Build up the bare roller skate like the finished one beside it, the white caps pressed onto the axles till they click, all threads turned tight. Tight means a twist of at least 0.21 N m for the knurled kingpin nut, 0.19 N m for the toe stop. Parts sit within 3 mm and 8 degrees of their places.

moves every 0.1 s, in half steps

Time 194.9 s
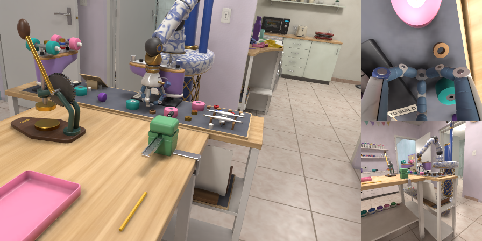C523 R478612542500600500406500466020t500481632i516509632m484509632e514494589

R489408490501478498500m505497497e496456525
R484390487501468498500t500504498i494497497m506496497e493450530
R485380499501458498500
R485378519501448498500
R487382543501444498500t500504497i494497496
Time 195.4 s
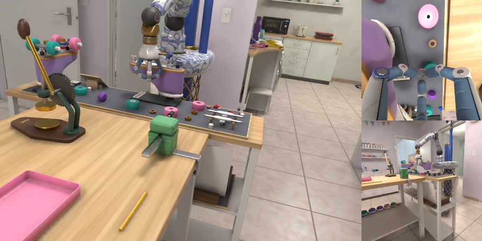C523 R474582542502600500423502436020t500481632i515509632m484509632e510477600

R490390562500440500500
R493404575500442500500
R493420582502448501500
R493438579501456503500
R492458572501466503500
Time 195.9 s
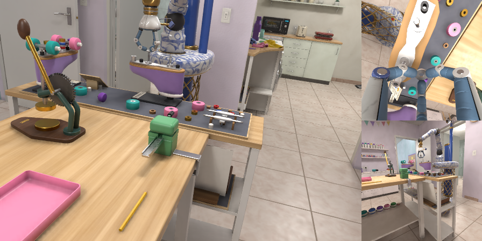C523 R472557562501600499464500407020t500481632i515509632m484509632e504457625

R495478558502478501500e489474555
R497490541503488499500
R499496524502492501500
R497498514
R499500506
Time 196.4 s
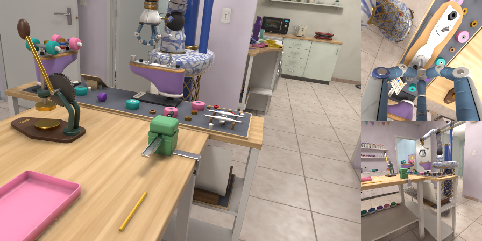C523 R471554572501600500477500403020t500481632i515509632m484509632e502452636

R501500503
hold
hold
hold
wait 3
R500502500
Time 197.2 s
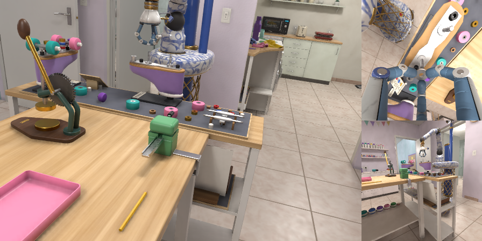C523 R471554572501600500477500403020t500481632i515509632m484509632e502452636

R498506499
R498510499497500501500
R501512498i495496497m506496496
R501510498
R500510500499500502500
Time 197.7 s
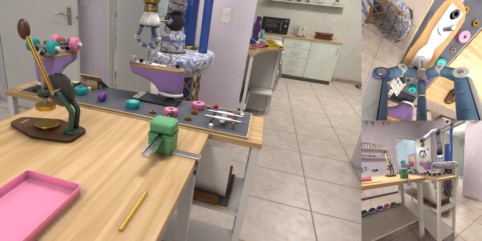C523 R471557572500600499476499403020t500481632i515508632m485509632e502452635

R500512500
R500510500
R498510499497500501500
R498510499
R500508500500500500500
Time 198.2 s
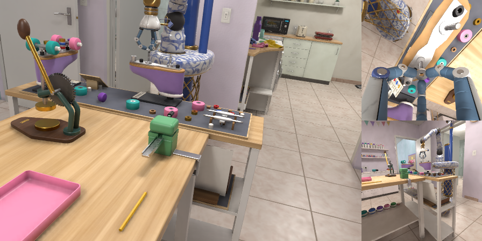C523 R470560572499600498477498403020t500481632i515508632m485509632e502453634

R500508500
R500506500
R500506500
R500508500
R500510500
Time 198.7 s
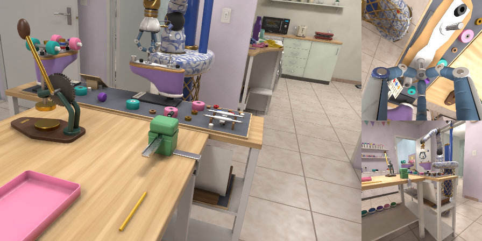C523 R471562572499600498477498403020t500481632i516508632m485509632e503453632

R500510500
R500510500
R500510500
R500510500
R500510500
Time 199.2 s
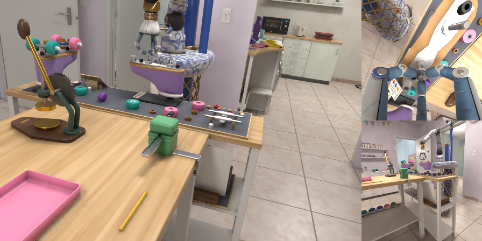C523 R471565572499600498477498403020t500481632i516508632m485509632e503454630

R500510500
R500512500
R500512500
R500510500
R499510502
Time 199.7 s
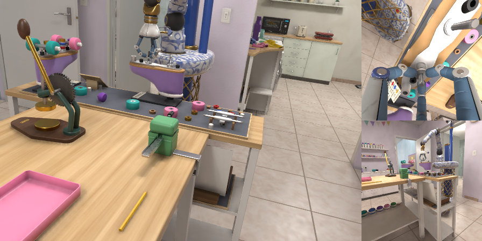C523 R471568572499600498477498403020t500481632i516508632m485509632e503455628

R499510502
R500510500
R500510500
R500512500
R500510500
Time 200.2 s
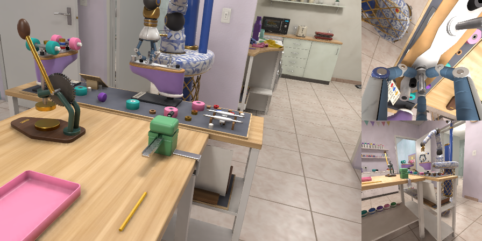C523 R471572572499600498477498403020t500481632i516508632m485509632e503456626

R500510500
R500508500
R498506499
R498504499
R500500500
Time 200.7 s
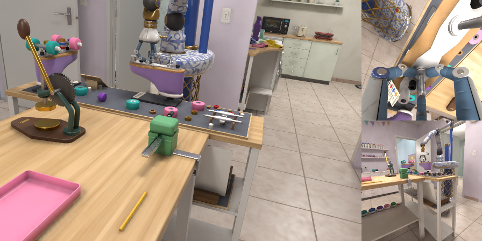C523 R471573572500600498477498403020t500481632i516508632m484508632e503457625

hold
hold
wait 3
Rt500503499i497498498m504498497
Rt500501500i499500500m501500500
Rt500499500i501500500m499500500
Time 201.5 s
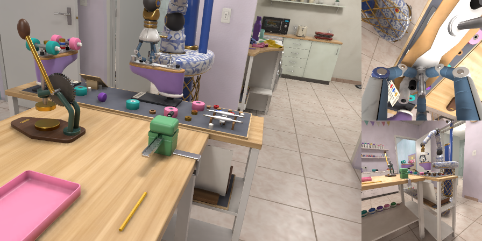C523 R471573572500600498477498403020t500481632i516508632m484508632e503457625

Rt500498500i502501500m498501500
Rt500497500m497501500
Rt500496500i504503500m496503500
Rt500498500
Ri503503500
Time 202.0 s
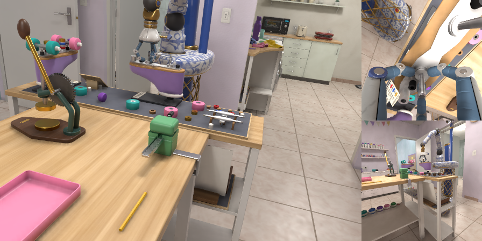C523 R471573572499600498477498403029t500477632i520511632m480511632e503457625

hold
hold
R500492500t500500501
R500476500
R500456500
R503432499
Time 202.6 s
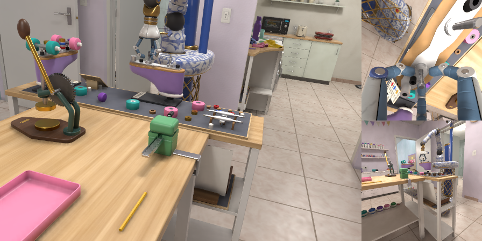C523 R471568572499600498477498403031t500477633i521512632m480511632e503455629

R522424493500496500500
R560438479501486498500
R594460467503480499500
R611488463503476499500
R617512466501474498500
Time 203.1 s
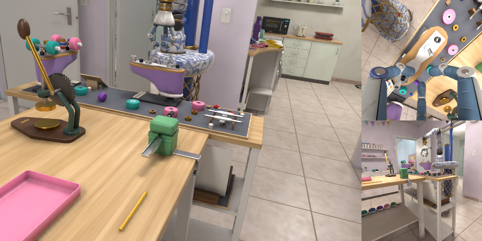C523 R489554565500600499490499400031t500477633i521512632m480511632e506453636

R617530470501474498500e545518474
R614544476501474498500e550522469
R608558486499474497500e548524469
R605568494499472497500
R602574499501472498500
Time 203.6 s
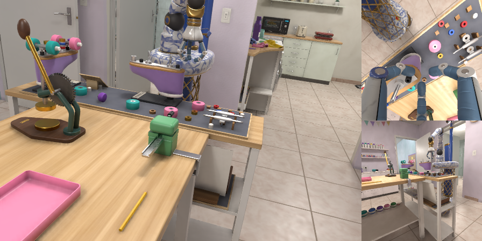C523 R520567560500600500516500401031t500477633i521512632m480511632e519459627

R599578500501474498500
R597580501498476499500
R589582501498478499500
R580580503498480499500
R564576502500482500500
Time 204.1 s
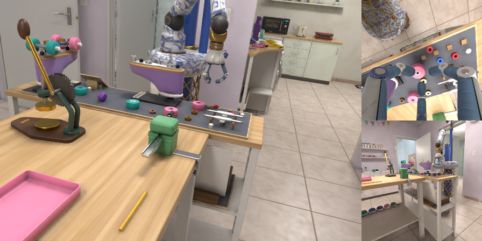C523 R545589560500600500537500407031t500477633i521512632m480511632e533471618

R546570502500488500500
R529558501498492499500
R513540500
R504524500
R500514500
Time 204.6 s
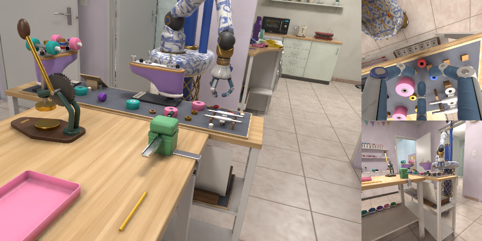C523 R553603560500600500544500410031t500477633i521512632m480511632e539480613

R497508501
hold
R500500500
Re507502504
hold
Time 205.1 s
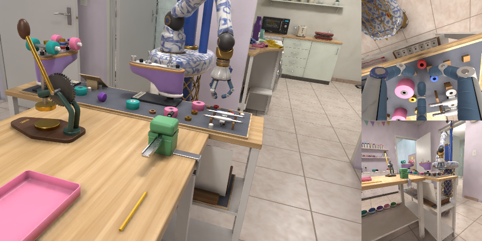C523 R553604560500600500544500410031t500477633i521512632m480511632e540480612

hold
hold
R500520500
R501540498
R501546498
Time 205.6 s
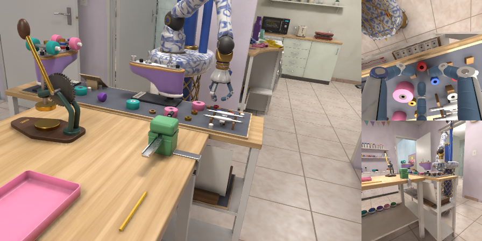C523 R553609560500600500544500410031t500477633i521512632m480511632e541483610

R500540500
R500528500
R500518500
R500510500
R500506500
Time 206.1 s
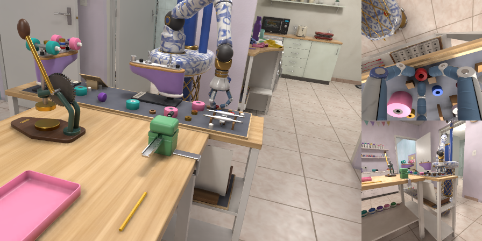C523 R553616560500600500544500410031t500477633i521512632m480511632e542488607

hold
hold
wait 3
Rt500505500i496498501m504498501
hold
Rt500505499i496498500
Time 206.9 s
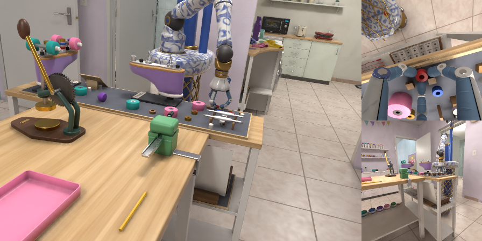C523 R553616560500600500544500410024t500481633i518510633m483510633e542488607

Rt500504500i495497500m505497500
Ri495497500m505497500
Rt500500499i497498498m504498498
Rt500505495i490495492m510494492
Rt500510492i484491487m516491487
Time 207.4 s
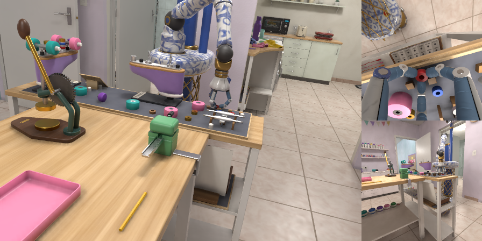C523 R553616560500600500544500410019t500482632i516508632m485508633e542488607

Rt500512492i483491487m517491486
hold
R499492502
R497476501i484491488
R491456500500498500500
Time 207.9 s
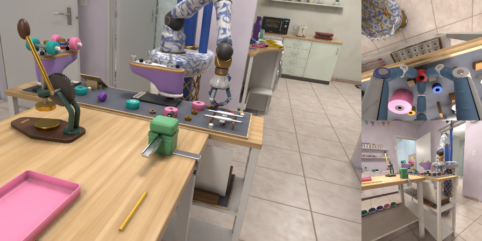C523 R553613560500600500544500410019t500483632i515508632m485508632e541487608

R479438501
R462424503500498500500
R444412504500496500500
R429408506500496500500
R423408505502494501500e447440540
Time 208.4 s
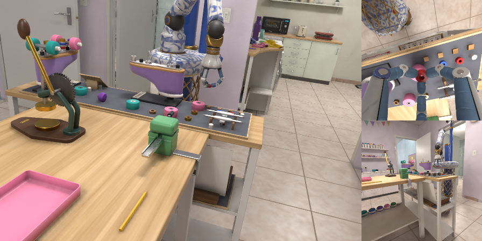C523 R539590561501600499547499412019t500483632i515508632m485508632e530470616

R419408505502494501500e448446543
R416410506502494501500
R416410506501494503500
R414412505501494503500
R414420505
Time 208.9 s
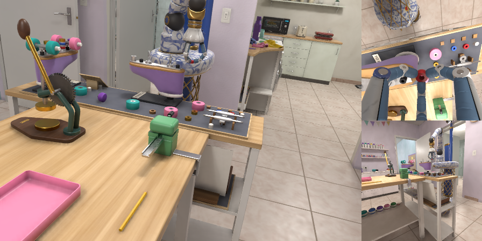C523 R516565563500600499552499415019t500483632i515508632m485508632e514457629

R416432506502496501500
R426446504
R436460503499498502500
R449474503499498502500
R465486502
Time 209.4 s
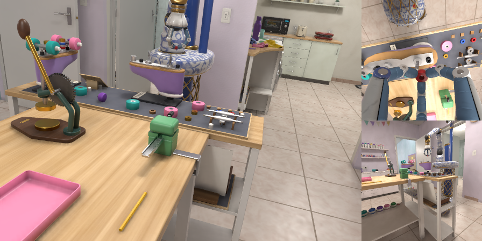C523 R498554564500600499554499416019t500483632i515508632m485508632e505452636

R479494501
R489496499
R494498499
hold
hold
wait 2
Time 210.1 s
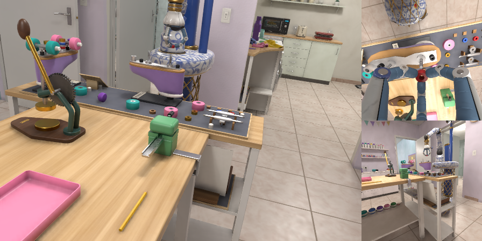C523 R496553564500600499554499416019t500483632i515508632m485508632e504452636

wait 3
R499502502
R499506502
R500508500
R498510499
R498512499
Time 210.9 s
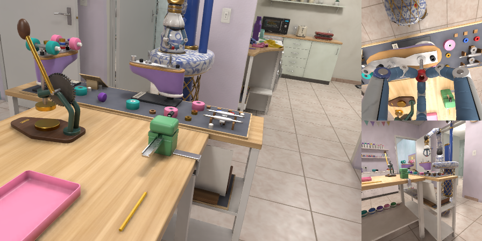C523 R496555564500600499554499416019t500483632i515508632m485508632e504452635

R500510500
R500510500502500501500i485491489m516491487
R499510502
R500512500
R500510500
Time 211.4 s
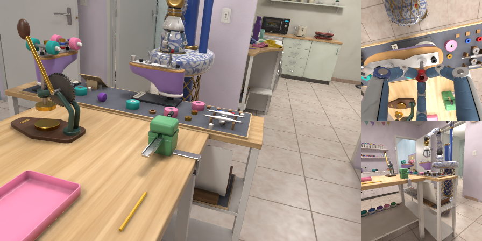C523 R495558564499600500554500416019t500482632i516508632m485508632e505453633

R500510500
R499508502
R499506502
R500506500
R500506500
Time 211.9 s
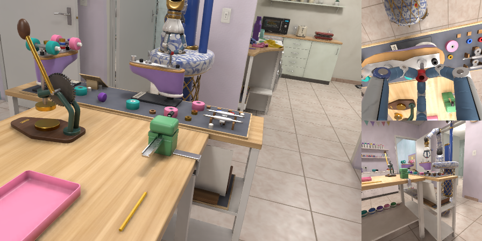C523 R495561564499600500554500416019t500482632i516508632m485508632e505454632

R500508500
R500508500
R500510500
R500510500
R498510499
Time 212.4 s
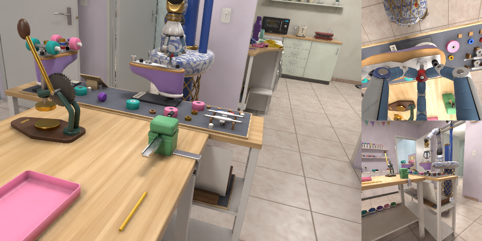C523 R496563564499600500554500416019t500482632i516508632m485508632e506454631

R498510499
R500510500
R500510500
R499510502
R500510500
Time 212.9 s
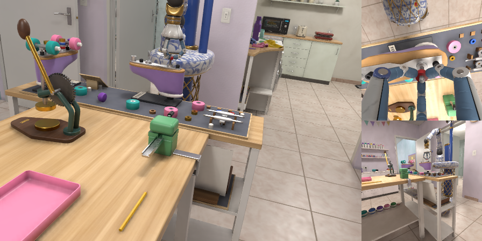C523 R495566564499600500554500416019t500483632i516508632m485508632e506455629

R500510500
R500510500
R500510500e510504494
R500510500
R500512500
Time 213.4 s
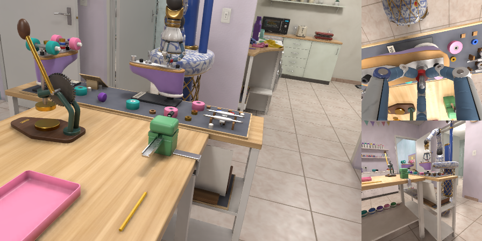C523 R495569564500600500554500416019t500482632i516508632m485508632e508456627

R500510500
R500508500
R500508500
R500508500
hold
